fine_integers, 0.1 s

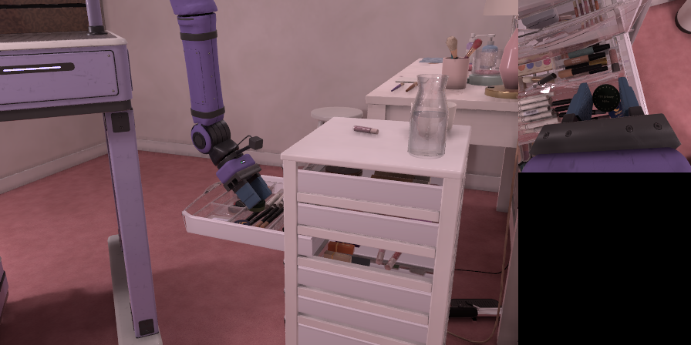R 405 539 94, 55 42 -72, 65 -76 5, 43. Camera 1372 211 504, -89 31 -32, 33 94 -3
40470,53933,9407,-25492,-9759,-10542,4290

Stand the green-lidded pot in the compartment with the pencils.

40570,54024,9083,-25493,-9766,-10537,3811
